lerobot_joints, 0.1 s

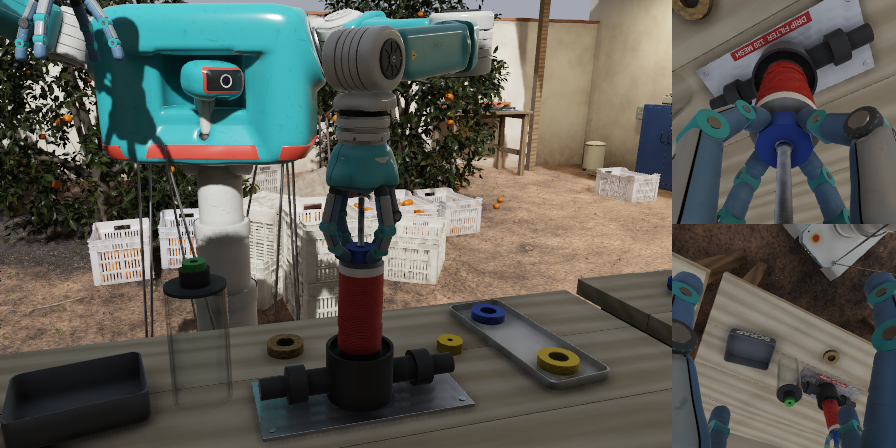R joints 100 49 -60 111 114 -102 -2, 351 -114 427, -1 0 -100, 0 100 0, 126, tips 0 -73 123, 72 0 123, 0 72 123, -72 0 123. L joints 73 54 -71 76 88 -84 -18, 548 315 195, -1 0 -100, -60 80 0, 29, tips 0 21 122, 21 0 122, 0 -21 122, -21 0 122. Torso joints 492. Base. Camera 1150 318 386, -97 -5 -26, -5 100 0
{"right_j1.pos": 100.0, "right_j2.pos": 48.9, "right_j3.pos": -59.6, "right_j4.pos": 111.2, "right_j5.pos": 113.8, "right_j6.pos": -101.7, "right_j7.pos": -1.8, "right_grip.pos": 100, "right_thumb_x.pos": 0.0, "right_thumb_y.pos": -72.5, "right_thumb_z.pos": 123.2, "right_index_x.pos": 72.4, "right_index_y.pos": 0.0, "right_index_z.pos": 123.3, "right_middle_x.pos": 0.0, "right_middle_y.pos": 72.4, "right_middle_z.pos": 123.3, "right_ring_x.pos": -72.4, "right_ring_y.pos": 0.0, "right_ring_z.pos": 123.3, "left_j1.pos": 72.6, "left_j2.pos": 54.3, "left_j3.pos": -70.9, "left_j4.pos": 75.6, "left_j5.pos": 88.4, "left_j6.pos": -84.0, "left_j7.pos": -17.6, "left_grip.pos": 23, "left_thumb_x.pos": 0.0, "left_thumb_y.pos": 21.3, "left_thumb_z.pos": 122.1, "left_index_x.pos": 21.2, "left_index_y.pos": 0.0, "left_index_z.pos": 122.5, "left_middle_x.pos": 0.0, "left_middle_y.pos": -21.3, "left_middle_z.pos": 122.5, "left_ring_x.pos": -21.4, "left_ring_y.pos": 0.0, "left_ring_z.pos": 121.9, "t1.pos": 491.6, "forward.pos": 0.0, "left.pos": 0.0, "turn_left.pos": 0.0}

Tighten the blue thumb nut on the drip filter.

{"right_j1.pos": 100.1, "right_j2.pos": 48.9, "right_j3.pos": -59.6, "right_j4.pos": 111.3, "right_j5.pos": 113.8, "right_j6.pos": -101.7, "right_j7.pos": -1.8, "right_grip.pos": 100, "right_thumb_x.pos": 0.0, "right_thumb_y.pos": -72.5, "right_thumb_z.pos": 123.2, "right_index_x.pos": 72.3, "right_index_y.pos": 0.0, "right_index_z.pos": 123.3, "right_middle_x.pos": 0.0, "right_middle_y.pos": 72.3, "right_middle_z.pos": 123.3, "right_ring_x.pos": -72.3, "right_ring_y.pos": 0.0, "right_ring_z.pos": 123.3, "left_j1.pos": 73.1, "left_j2.pos": 54.5, "left_j3.pos": -71.6, "left_j4.pos": 75.4, "left_j5.pos": 89.4, "left_j6.pos": -83.8, "left_j7.pos": -46.9, "left_grip.pos": 11, "left_thumb_x.pos": 0.0, "left_thumb_y.pos": -0.3, "left_thumb_z.pos": 110.1, "left_index_x.pos": -10.4, "left_index_y.pos": 0.0, "left_index_z.pos": 102.4, "left_middle_x.pos": 0.0, "left_middle_y.pos": 10.4, "left_middle_z.pos": 102.9, "left_ring_x.pos": 9.1, "left_ring_y.pos": 0.0, "left_ring_z.pos": 103.4, "t1.pos": 491.3, "forward.pos": 0.2, "left.pos": 0.0, "turn_left.pos": 0.0}
